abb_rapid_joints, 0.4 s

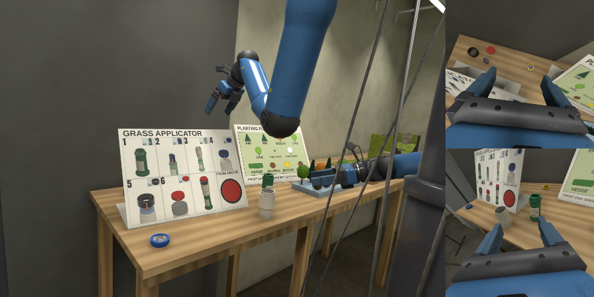R joints -15 -28 97 85 -45 79, 321 11 136, 44 84 -31, 89 -46 0, 74. L joints 6 9 122 -16 -97 -160, 548 322 334, 50 32 -81, 54 -84 0, 94. Torso joints 845. Base. Camera -462 498 372, 96 -19 -18, -18 -98 7
T_ROB_R: MoveAbsJ [-15.2,-27.9,97.5,84.6,-44.5,79.0], vmax, fine, tool0;
T_ROB_R: g_MoveTo 74.0;
T_ROB_L: MoveAbsJ [5.8,8.9,121.5,-15.6,-97.0,-160.0], vmax, fine, tool0;
T_ROB_L: g_MoveTo 94.0;
Set_torso [845.0];
Set_base [0.0,0.0,0.0];

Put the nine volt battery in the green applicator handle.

T_ROB_R: MoveAbsJ [-15.6,-27.3,97.1,84.2,-44.2,79.6], vmax, fine, tool0;
T_ROB_L: MoveAbsJ [6.1,9.4,120.4,-15.4,-96.5,-160.1], vmax, fine, tool0;
Set_base [8.5,5.2,0.0];
